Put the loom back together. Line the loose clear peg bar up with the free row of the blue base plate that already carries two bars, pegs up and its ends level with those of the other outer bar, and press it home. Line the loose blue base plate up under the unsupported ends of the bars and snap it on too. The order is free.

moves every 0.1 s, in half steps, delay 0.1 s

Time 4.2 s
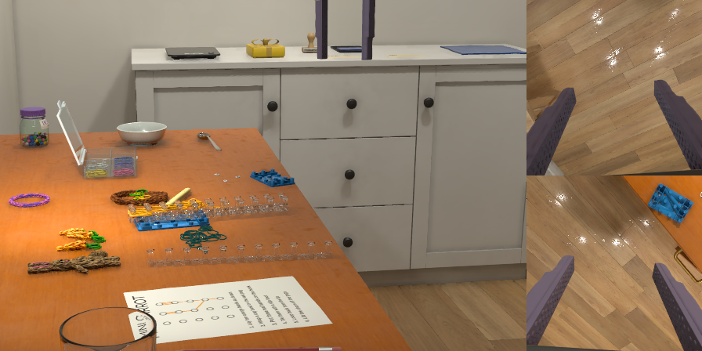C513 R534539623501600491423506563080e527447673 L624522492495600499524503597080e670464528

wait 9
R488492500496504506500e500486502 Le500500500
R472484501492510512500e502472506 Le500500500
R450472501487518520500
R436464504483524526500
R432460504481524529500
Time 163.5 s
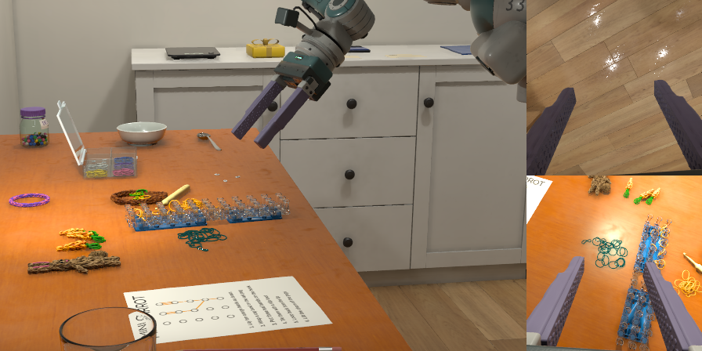C513 R494560556438570465452500587060e519502629 L624586492495600499524503597080e670528528

hold
hold
hold
hold
hold
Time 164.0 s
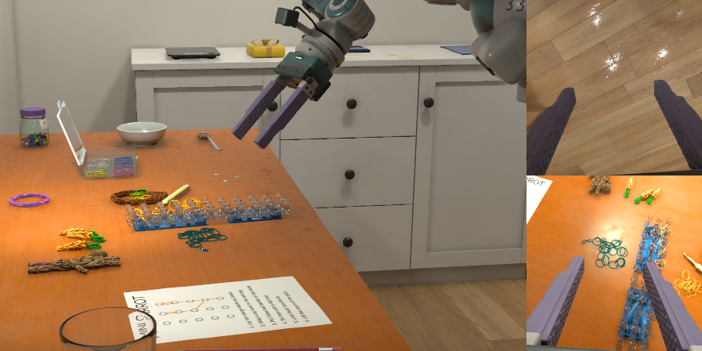C513 R494560556438570465451500587060e519502629 L624586492495600499524503597080e670528528

hold
hold
hold
hold
hold
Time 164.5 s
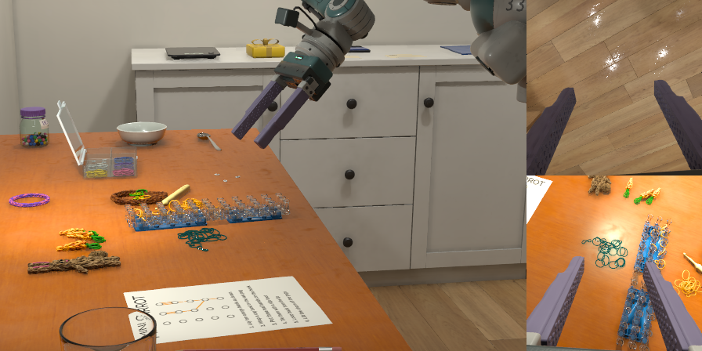C513 R494560556438570465451500587060e519502629 L624586492495600499524503597080e670528528

done
